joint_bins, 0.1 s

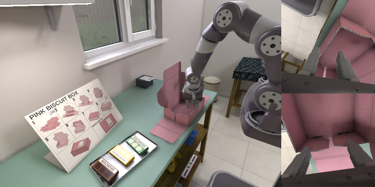R joints -10 40 8 108 0 25 98, 439 -125 88, -1 0 -100, 100 2 -1, 84. L joints -14 15 38 107 49 21 -103, 375 50 106, 5 -28 -96, 95 31 -5, 41. Torso joints 715. Base. Camera 109 774 600, 59 -65 -47, -77 -64 -8

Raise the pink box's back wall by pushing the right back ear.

128 128 128 128 128 128 128 229 127 137 111 137 111 123 170 121 128 128 128 128
